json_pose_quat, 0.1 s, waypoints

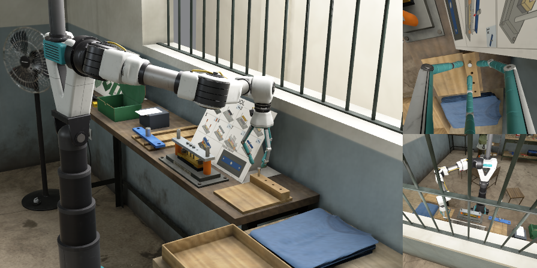R 548 -434 101, -1 0 -100, 67 -74 0, 40, tips 0 -26 199, 23 13 199, -23 13 199. Base. Camera -882 -1799 916, 60 72 -34, 77 -64 1
{"arm": {"position": [0.548, -0.434, 0.101], "rotation": [0.000, 0.934, 0.357, -0.004], "gripper": 0.040, "thumb": [0.000, -0.026, 0.199], "index": [0.023, 0.013, 0.199], "middle": [-0.023, 0.013, 0.199]}, "base": [0.000, 0.000, 0.000]}

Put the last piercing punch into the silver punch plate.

{"arm": {"position": [0.548, -0.434, 0.095], "rotation": [0.003, 0.934, 0.357, 0.000], "middle": [-0.022, 0.013, 0.199]}, "base": [0.000, 0.000, 0.001]}
